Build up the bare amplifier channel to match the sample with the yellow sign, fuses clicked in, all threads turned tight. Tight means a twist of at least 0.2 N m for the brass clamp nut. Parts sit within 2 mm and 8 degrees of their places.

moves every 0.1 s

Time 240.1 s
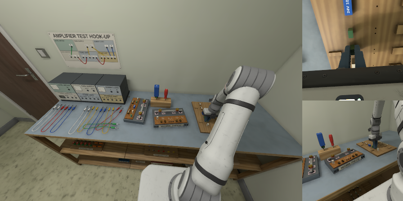C543 R609672375501600501600499491008e574545321

hold
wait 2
R500494500
R500486500
R500475500
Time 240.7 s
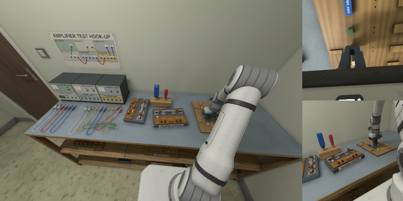C543 R609669375501600501600499491008e574544320

R497466500500501501500
R484465500500507501500
R469471501500514500500
R456484502499520500500
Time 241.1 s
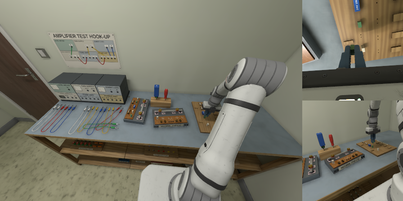C543 R600654375501600501597500477008e566536314

R449495502499523500500
R446500502500524500500
R446499501500524500500
R446499501500525501500
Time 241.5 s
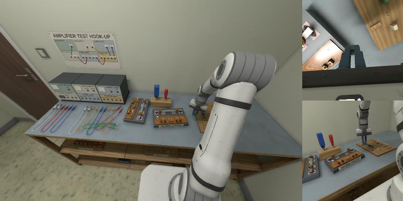C543 R576653376501600500583499444008e555531312

R447500502500525501500
R447500503500524501500
R446500502500524501500
R446500502500525501500
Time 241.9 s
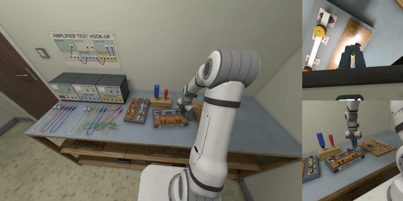C543 R553654377500600500556500417008e544530312

R447500502500525500500
R447499502500525500500
R447500502501524501500
R449505502501523501500
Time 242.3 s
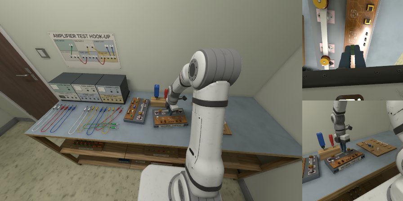C543 R532654378500600500527500404008e534529312

R455511502500521501500
R472517502500513501500
R489519501500505500500
R498513500
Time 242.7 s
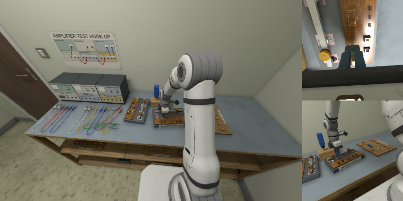C543 R519661378500600500506500400008e528532317

R500506500
hold
hold
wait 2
R501501500
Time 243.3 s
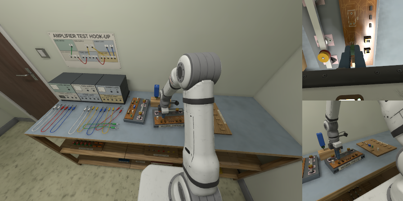C543 R519662378500600500507500400008e528533318

R501503500
R500505500500501501500
R500506500
R500504500500500500500
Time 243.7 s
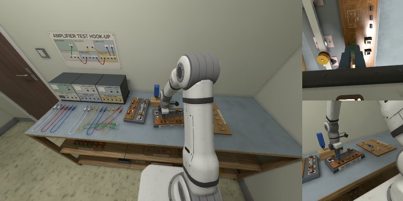C543 R519663378499600500506500400008e528534319

hold
hold
hold
R500502500
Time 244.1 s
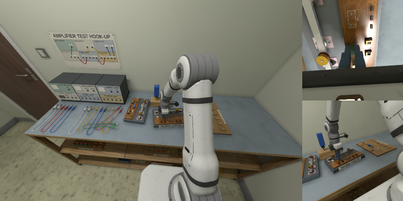C543 R519664378500600500506500400008e527534319

R500503500
hold
R500501499
hold
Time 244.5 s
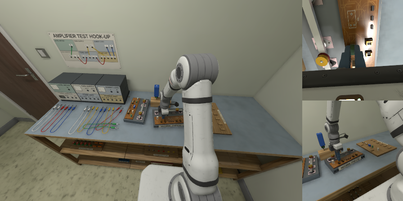C543 R519665378500600501506501400008e527535320

hold
R500501500500500500510
hold
hold
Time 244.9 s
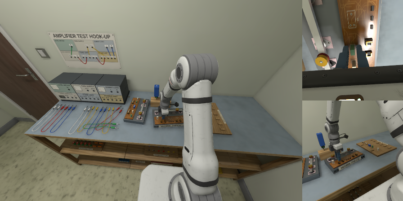C543 R519665378500600501506501400017e527535320

hold
hold
hold
R500493500
R501485500500500500505
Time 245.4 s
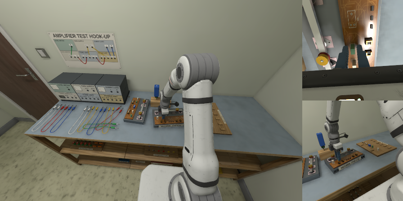C543 R519663378500600501506501400018e528534319

R503475499500498500500
R509471498500496500500
R526479496500488500500
R543492494500480500500
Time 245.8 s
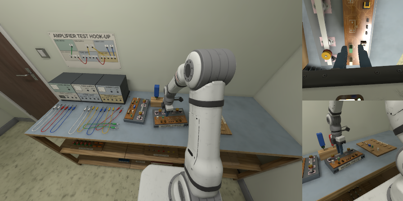C543 R527654377500600501519501402023e531529312

R550499493499477500500
R551499492499477500500
R551500492500477500500
R552500492500476500500
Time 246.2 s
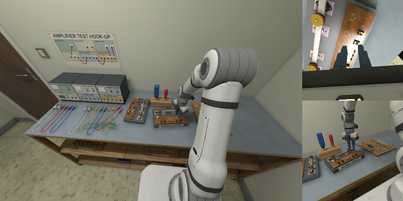C543 R550654374499600500552501414023e541528310

R551500492500476499500
R551500493500476499500
R551500493500476500500
R551500493500477500500
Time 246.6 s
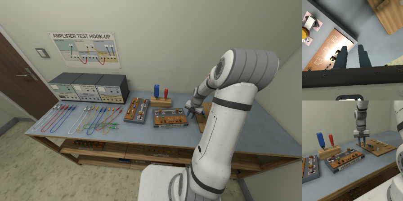C543 R572654371499600500579501438023e551529309

R551500492500477499500
R551500492500476499500
R551500493500476499500
R551502493500477499500
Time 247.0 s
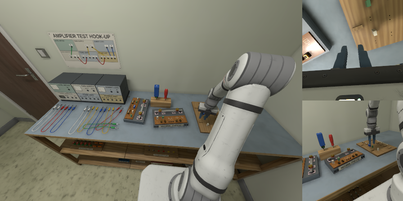C543 R592654368499600500594501466023e561531308

R546510493500479500500
R538519494500482500500
R523522497500489499500
R508519500500496499500
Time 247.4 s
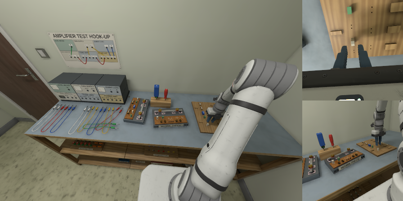C543 R608660365499600500600501491023e570536311

R500512500
R499506500
hold
R500500500
hold
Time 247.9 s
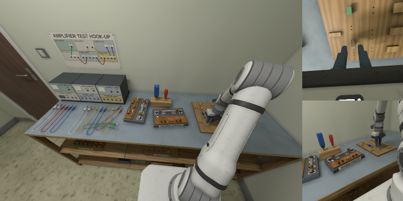C543 R608664365500600500600500491023e572538313

hold
R500505500
R500511500
R500514500501500500500
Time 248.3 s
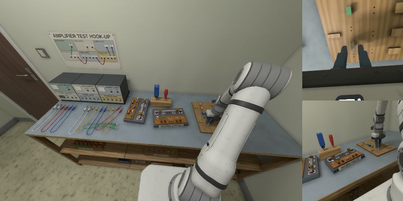C543 R608666365500600500600500491023e573539314

R500514500
R500511499
R500508500
R500504499
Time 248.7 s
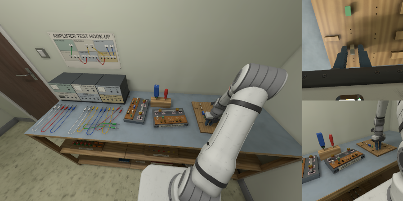C543 R608671365500600501600500491023e574541316

hold
R500500500
R500500500500500499477
hold
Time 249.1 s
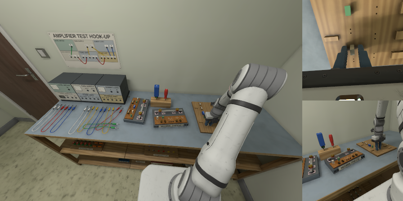C543 R608672365500600501600500491023e574541316

hold
hold
hold
hold
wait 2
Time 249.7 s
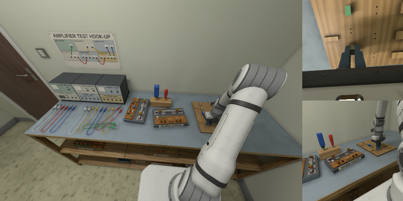C543 R608672365501600501600499491008e574541316

R500494500
R500487500
R500477500
R498469501500501500500
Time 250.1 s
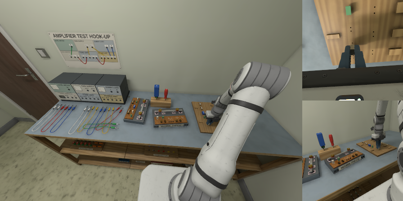C543 R608666365501600501600499491008e572539314

R488466503500508500500
R475468506500517501500
R463480509500525501500
R455493511499531500500
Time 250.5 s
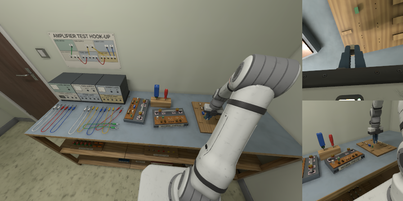C543 R598654368500600501595500468008e564532309

R451500513499534500500
R450501513500535501500
R450500512501535501500
R450499512500534501500
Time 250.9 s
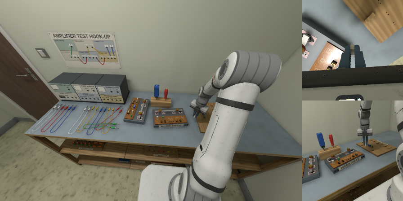C543 R577654373500600501566500425008e554530311

R450499512500534500500
R452501512500534500500
R455507511501532501500
R460513510501528501500
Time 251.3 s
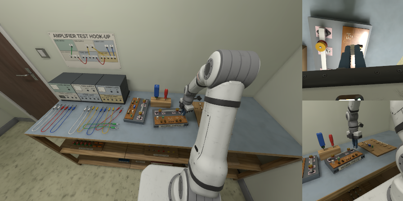C543 R556655378500600500522500403008e545530314

R475517507500518501500
R491517503500507501500
R499512500
R500505500
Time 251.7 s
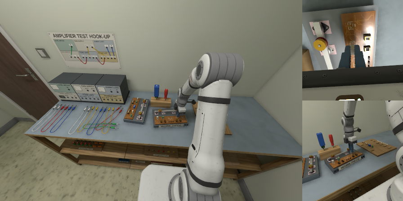C543 R549661380499600500506501400008e542534318

R500502499
hold
hold
R500499500
hold
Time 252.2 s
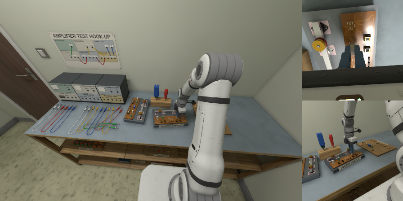C543 R549662380499600501506501400008e542534319

hold
R501501500
R501503501
R501505501
R500505500
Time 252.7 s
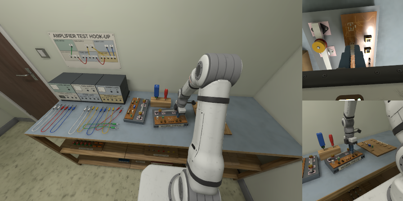C543 R549663380499600500506500400008e542534320

R500503500
hold
R500500500
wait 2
R500502500
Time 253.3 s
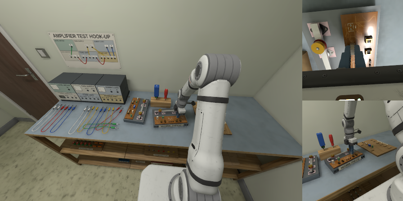C543 R549664380499600501506501400008e543535320

R500503500
hold
hold
R500500499500500500510
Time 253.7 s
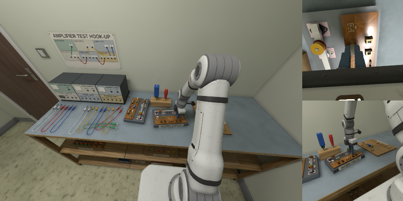C543 R549665380499600501506501400008e543535321

hold
R500500500
hold
hold
hold
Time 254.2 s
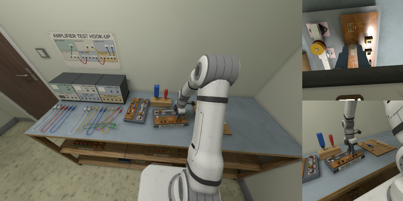C543 R549665380499600500506501400018e543535321

R500493500
R501485500500500500505
R506475500500496500500
R514470501500491500500
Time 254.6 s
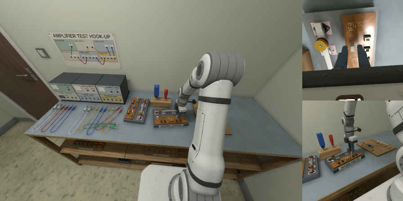C543 R550659380499600500509500400023e543533317

R531479502500480500500
R546493503500469500500
R554500504500464500500
R555501503500463500500
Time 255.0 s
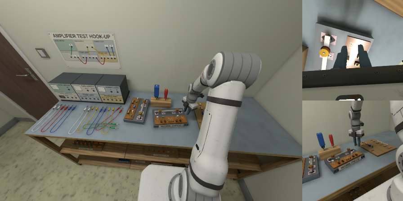C543 R565653381499600501541501409023e550532315

R554500503500463500500
R554500504500463500500
R555500504500463499500
R554502503500463499500
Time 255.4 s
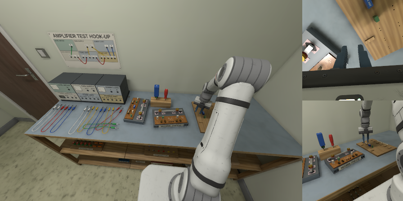C543 R592654383499600500587501451023e562537317

R549509503500466499500
R542518503500471500500
R526522502500482500500
R510520501501493499500
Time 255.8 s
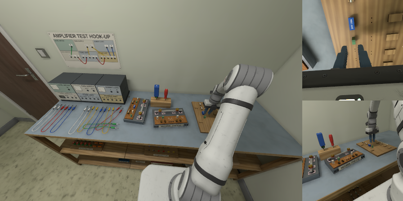C543 R609660384499600499599501490023e572545322

R501513500
R499506500
R500502500
hold
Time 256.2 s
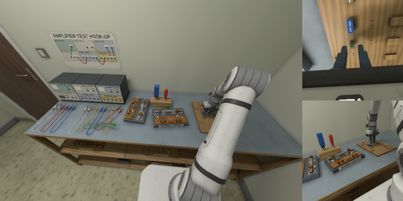C543 R610664384500600500600500491023e573546323

hold
R500505499
R499511499
R499514500
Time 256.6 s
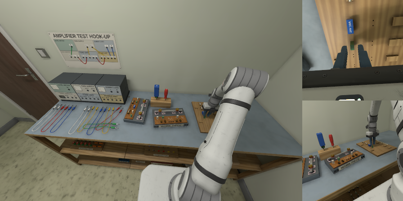C543 R610667384500600500600500491023e574547324

R499514500
R500512499501499500500
R500508500
R500503500
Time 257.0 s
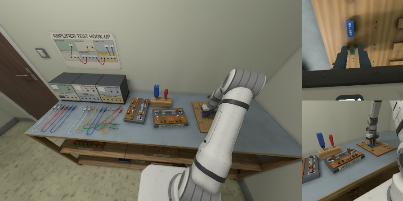C543 R610671384500600501600500492023e575549326

hold
R500500500500500500477
hold
hold
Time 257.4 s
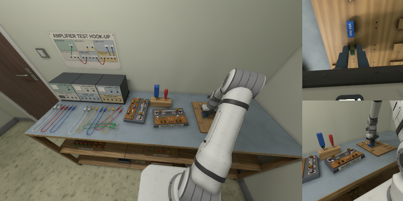C543 R610672384500600501600500492017e575550326

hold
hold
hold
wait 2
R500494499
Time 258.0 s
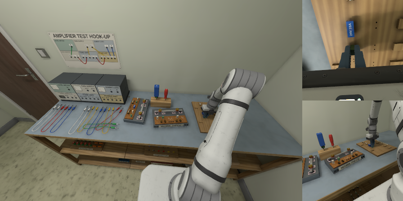C543 R610672384500600501600500492008e575550326

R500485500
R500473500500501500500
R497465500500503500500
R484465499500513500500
